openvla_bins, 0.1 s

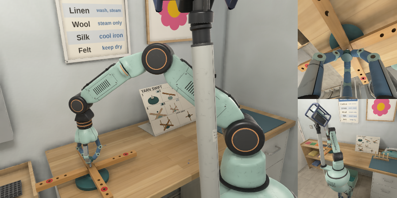R -251 252 907, 4 95 31, 91 9 -41, 21, tips 0 -19 146, 16 9 145, -16 9 146. Base. Camera 618, -4 -95 -31

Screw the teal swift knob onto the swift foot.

128 130 129 128 128 128 38 128 128 128 128 128 128 128 128 128 128 128 128
